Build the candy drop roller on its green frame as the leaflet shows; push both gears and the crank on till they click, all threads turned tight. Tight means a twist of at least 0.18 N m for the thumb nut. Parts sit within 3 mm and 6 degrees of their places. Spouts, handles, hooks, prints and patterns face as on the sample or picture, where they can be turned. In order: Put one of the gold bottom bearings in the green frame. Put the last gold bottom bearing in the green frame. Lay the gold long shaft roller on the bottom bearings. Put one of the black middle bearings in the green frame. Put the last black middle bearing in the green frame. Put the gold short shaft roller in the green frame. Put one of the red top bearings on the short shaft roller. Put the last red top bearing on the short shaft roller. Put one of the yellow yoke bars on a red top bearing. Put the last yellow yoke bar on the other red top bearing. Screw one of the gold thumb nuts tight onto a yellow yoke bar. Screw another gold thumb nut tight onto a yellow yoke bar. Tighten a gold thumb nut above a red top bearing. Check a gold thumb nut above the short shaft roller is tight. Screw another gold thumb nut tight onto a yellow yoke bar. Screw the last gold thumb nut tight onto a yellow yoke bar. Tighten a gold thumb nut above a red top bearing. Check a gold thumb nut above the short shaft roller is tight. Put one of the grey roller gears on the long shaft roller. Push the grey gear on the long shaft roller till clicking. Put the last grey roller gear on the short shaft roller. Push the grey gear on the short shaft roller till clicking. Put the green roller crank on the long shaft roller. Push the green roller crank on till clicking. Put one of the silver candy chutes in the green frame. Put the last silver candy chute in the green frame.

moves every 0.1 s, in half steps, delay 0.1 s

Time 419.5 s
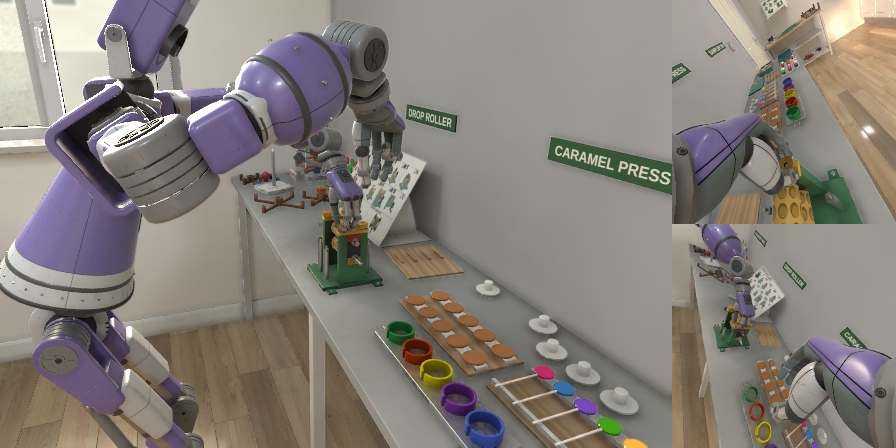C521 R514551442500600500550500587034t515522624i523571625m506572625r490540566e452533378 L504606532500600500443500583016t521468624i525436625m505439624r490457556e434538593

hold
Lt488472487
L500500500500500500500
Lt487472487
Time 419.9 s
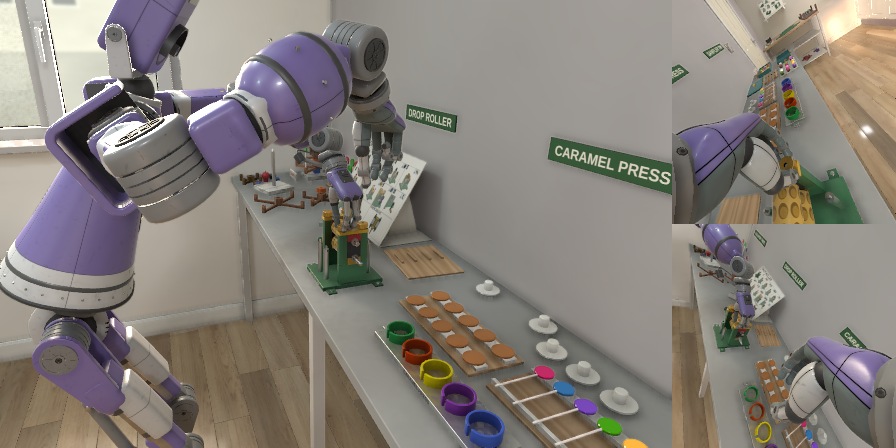C521 R514551442500600500550500587034t515522624i523571625m506572625r490540566e452533378 L504606532500600500444500583016t521468624i525436625m504439624r490457556e434538593

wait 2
Lt489476490i497513496m501509496
L502500499t494490497i499506499m501504499
Lt500501500i501500500m500500501
L502500499t500501500i500499500m500499500
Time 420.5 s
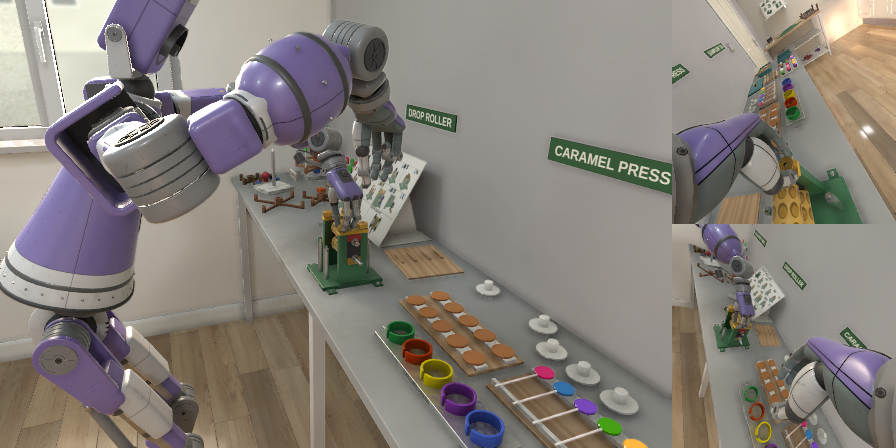C521 R514551442500600500550500587034t515522624i523571625m506572625r490540566e452533378 L504606532500600500444500583017t520469624i524435625m504438624r490457556e434538593

Lt499501500i500499500m500498500
L500500500500502500500t499501500i500498500m500497500
L500500500t498504500i500496500m500495500
Lt496507500i499495500m501493500r500502504
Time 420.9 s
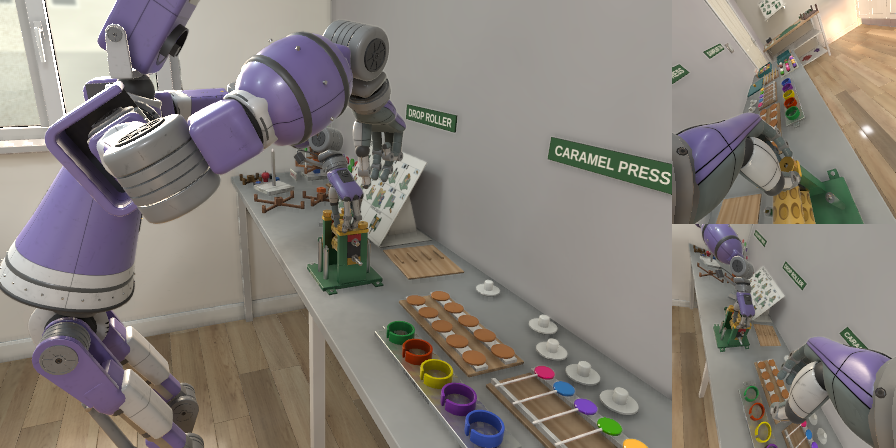C521 R514551442500600500550500587034t515522624i523571625m506572625r490540566e452533378 L504606532500600500444500583022t521472624i525433625m504436625r490457556e434538593

Lt495506500i499497500r500503506
Lt496503500m501497501r500503507
Lm501499501r500501506
hold
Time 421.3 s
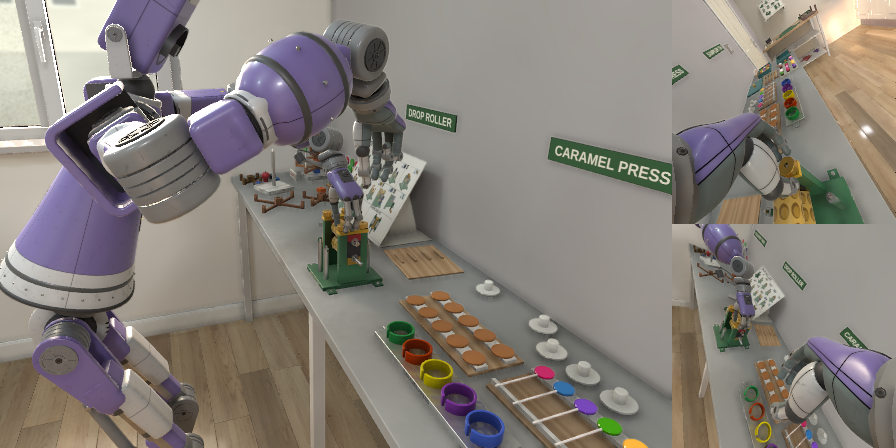C521 R514551442500600500550500587034t515522624i523571625m506572625r490540566e452533378 L504606532500600500445500583034t516478624i524429625m505429625r490460562e434539593

hold
Lr500500501
L500498500
R499504515500504500500 L500482500
R499510537500508500500 L498462501
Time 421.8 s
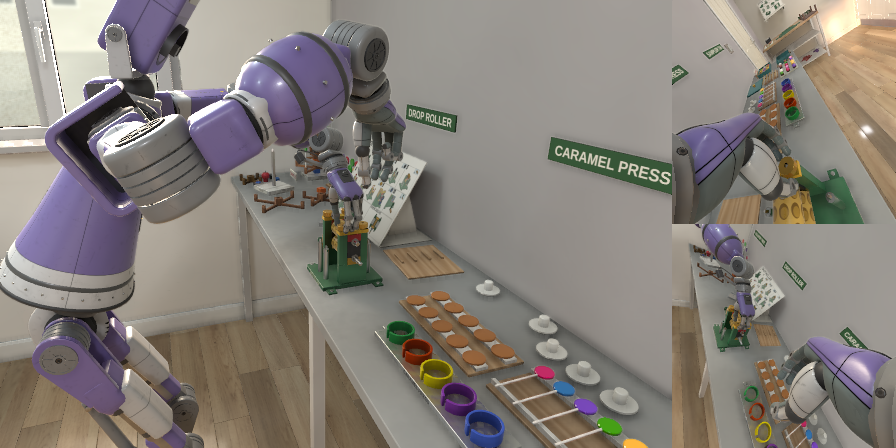C521 R514551442500600500550500587034t515522624i523571625m506572625r490540566e452533378 L504606532500600500445500583034t515478624i524429625m506428625r490460566e434538593

R497518567500516500500 L490442512500496500500
R495524589500522500500 L478434527500490500500
R495528611500528500500 L459424550500480500500e442444539
R495530617500530500500 L444424566500474500500
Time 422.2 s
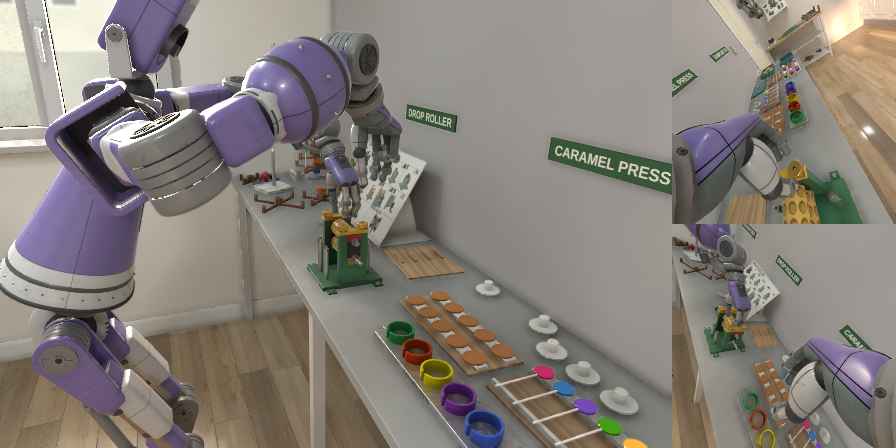C521 R514555454499600500559501581034t515522624i523571625m506572625r490540566e456531380 L502596534500600500442500581034t515478624i524429625m506428625r490460566e430533596

R493532624502532499500 L431418579500468500500
R492532621502530499500e563462572 L430424580500468500500
R492532622502532499500e570458589 L428420582501468502500
R494530622501532497500e568460603 L430420582499468503500
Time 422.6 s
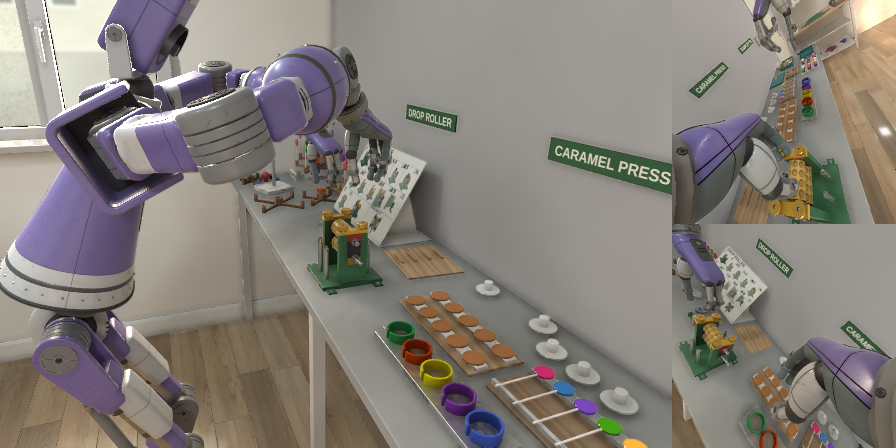C521 R513561478499600500574501567034t515522624i523571625m506572625r490540566e469525392 L489580549501600500426500568034t515478624i524429625m506429625r490460566e411524606

R495532624502532499500e566464618 L430418582499468503500
R496534621500532500500 L430424580501468502500
R496530621500532500500 L433422577500470500500
R495532624502532499500 L437428573500472500500
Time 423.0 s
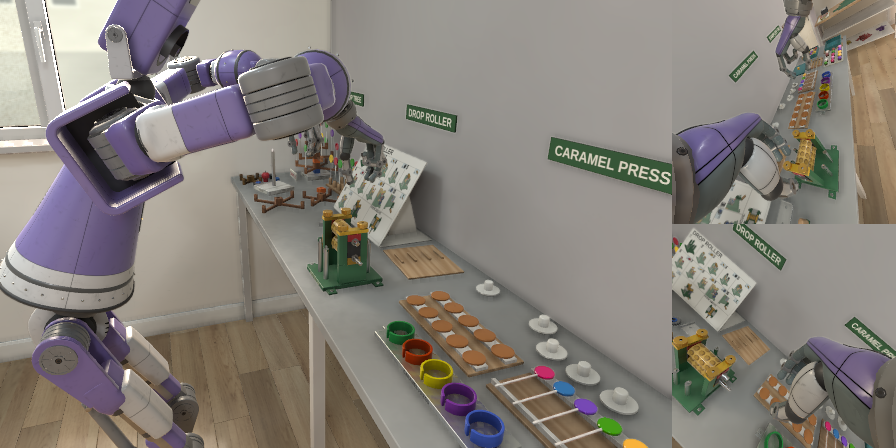C521 R512567503499600500587501549034t515522624i523571625m506572625r490540566e482517415 L475564565500600500413500550034t515478624i524429625m506429625r490460566e389522612

R494532622501530497500 L453446556501478502500
R494532620501530497500e512498645 L467462538501486502500
R494534622500532500500 L482478522501492502500
R494532622500532500500
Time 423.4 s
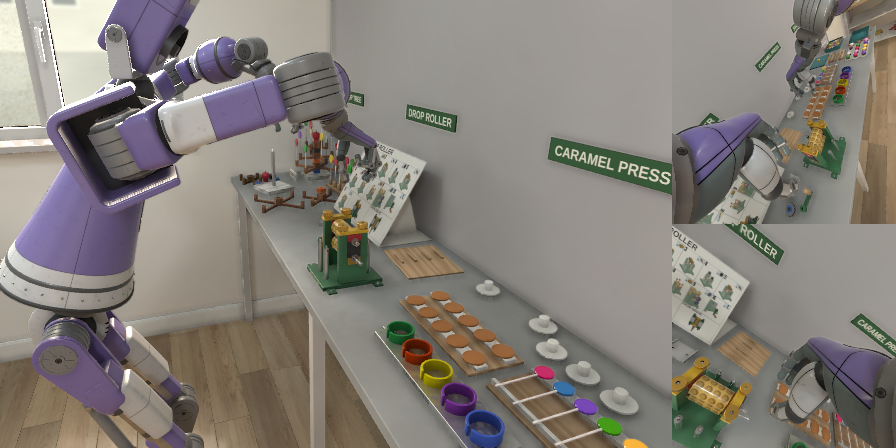C521 R511574528500600500596500529034t515522624i523571625m506572625r490540566e489517445 L465552577501600500406501535034t515478624i524429625m506429625r490460566e376524613

R494534622500530500500
R494530622501530497500
R494528615501528497500
R494526605501526497500e441564622
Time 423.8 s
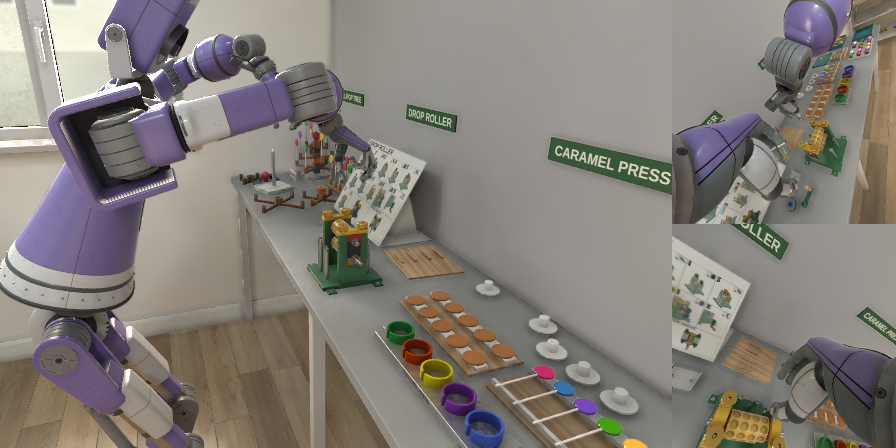C521 R510581553499600499600501507034t515522624i523571625m506572625r490540566e484522476 L464551578500600500406500534034t515478624i524429625m506429625r490460566e375524613

R496522581502520499500e447566597
R497516550500514500500e456546564
R500500500500500500500e499500498
R500496483
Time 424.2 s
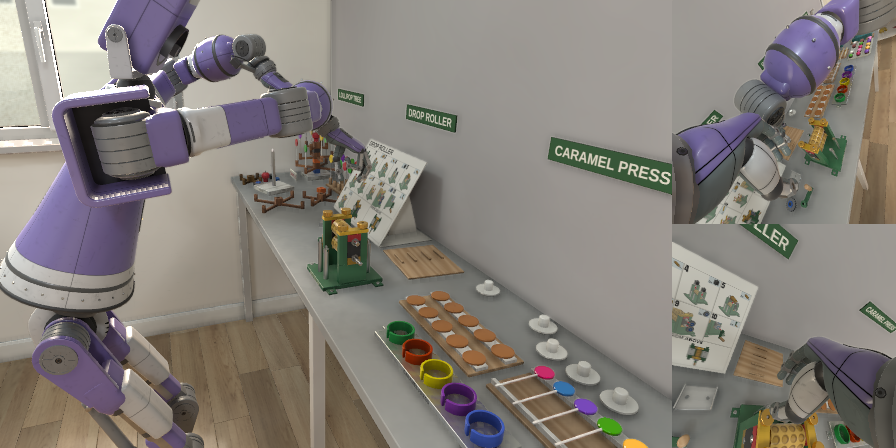C521 R509585570500600499600500492034t515522624i523571625m506572625r490540566e473533497 L464551578500600500406500534034t515478624i524429625m506429625r490460566e375524613

hold
hold
hold
R500498496 L497504503
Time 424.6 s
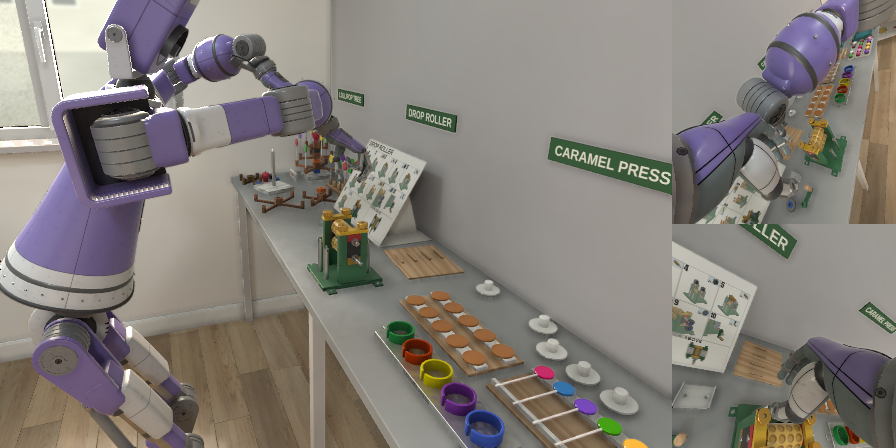C521 R509585567500600500600500494034t515522624i523571625m506572625r490540566e475532494 L464551578500600500406500534034t515478624i524429625m506429625r490460566e375524613

R502494478500494500500e521502471 L489514511500494500500
R504488454500488500500e541502444 L479528525500486500500
R505480423500480500500 L463546544500476500500
R506474397500474500500 L448564560500468500500
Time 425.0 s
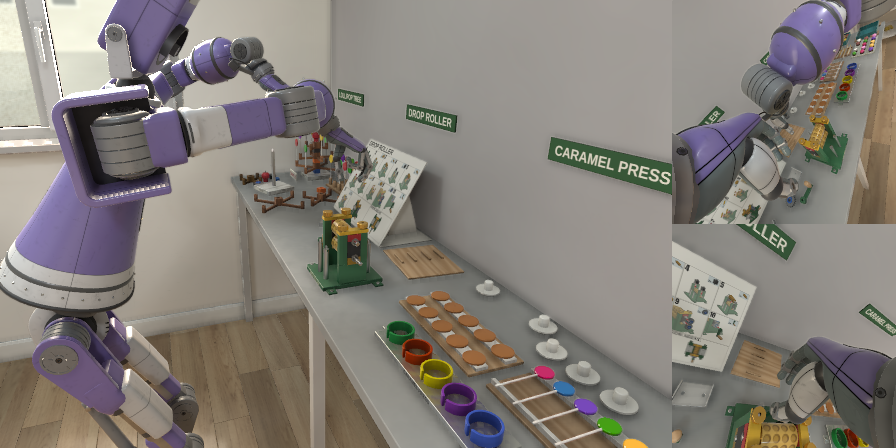C521 R509583563500600500600500498034t515522624i523571625m506572625r490540566e479532488 L462554581500600500404500529034t515478624i524429625m506429625r490460566e372527613

R506466380500470500500 L437574571500464500500
R505466372499468503500 L434578574500462500500
R507466369499466503500e524480342 L434580576501460502500
R507466369499466503500e507482342 L434580576501460502500e423560467
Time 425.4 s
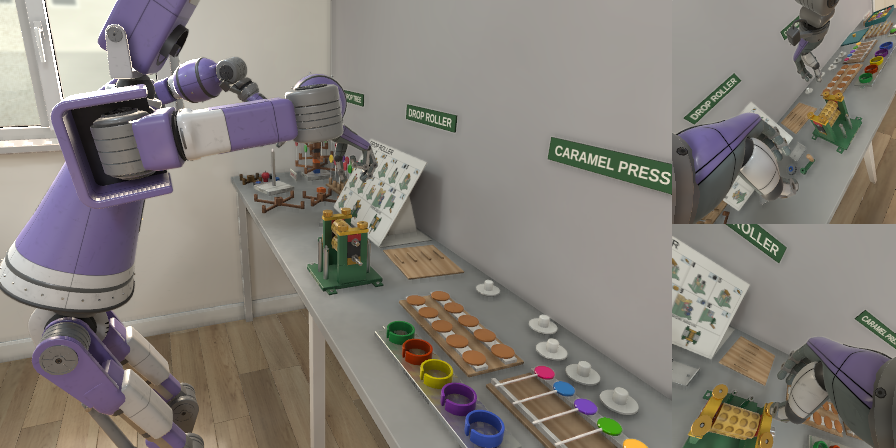C521 R511578541500600500598500518034t515522624i523571625m506572625r490540566e490529460 L450568594501600500400501506034t515478624i524429625m506429625r490460566e356540610

R507466371498466501500e493490345 L434578576501460502500e427556459
R507466371498466501500e479500346 L434578576500460500500e432552455
R507464371500466500500e462502348 L439574572502464499500
R507464371501468502500 L447564563502468499500
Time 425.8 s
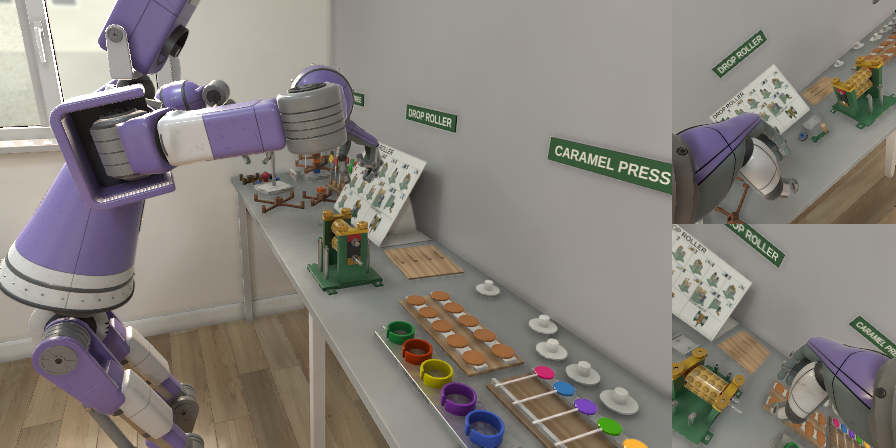C521 R512571514501600500591499541034t515522624i523571625m506572625r490540566e489527428 L437585610500600499403500477034t515478624i524429625m506429625r490460566e340552602

R507466371499468503500 L458550548501474502500
R508464369498466501500 L470534533501482502500
R507466371498466501500 L487516516
R508466373498468501500
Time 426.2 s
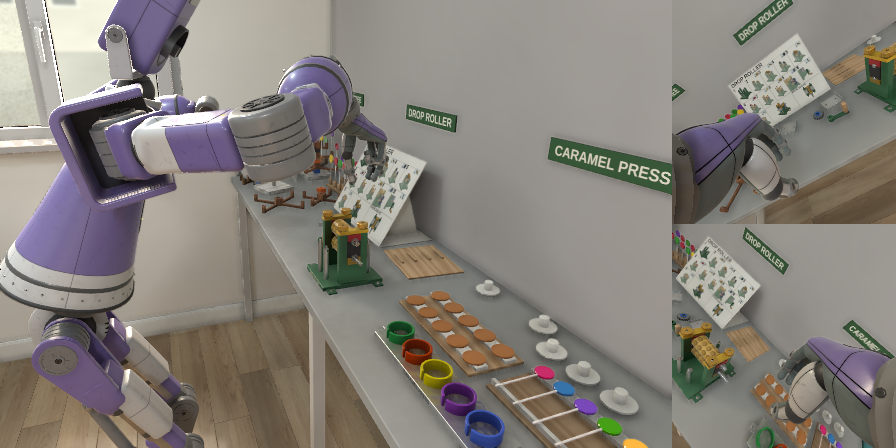C521 R513563488500600500579500561034t515522624i523571625m506572625r490540566e477529400 L428595621500600500409500459034t515478624i524429625m506429625r490460566e333556596

R509466371500468500500
R508468373500466500500
R508468378498468501500 L500500500
R507472393498472501500
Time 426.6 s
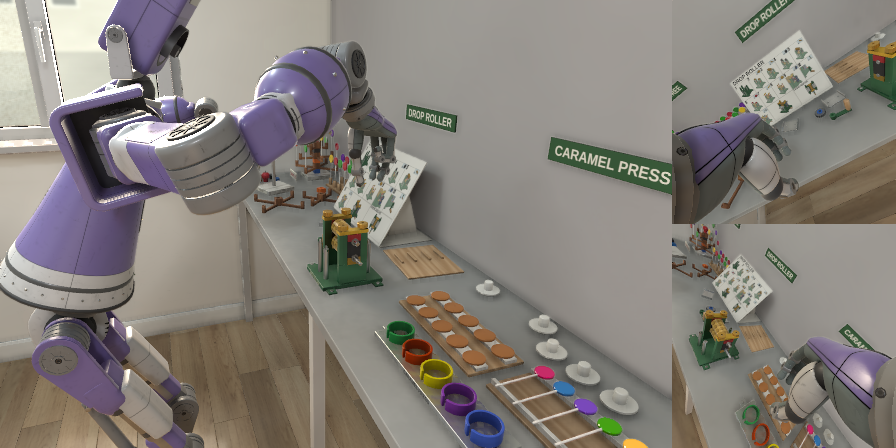C521 R514556461501600501563499578034t515522624i523571625m506572625r490540566e461534383 L428596621500600500409500459034t515478624i524429625m506429625r490460566e333556596

R507478416498478501500
R505486445498484501500
R503494473
R501498491
